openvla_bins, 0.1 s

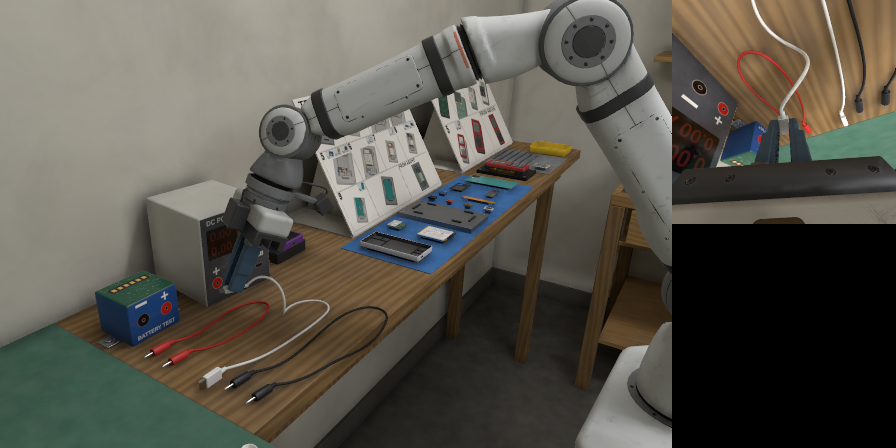R -144 80 800, -38 91 18, 48 36 -80, 11. Camera 454, 0 -93 -37

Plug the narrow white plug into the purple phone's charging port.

134 123 141 127 151 137 0
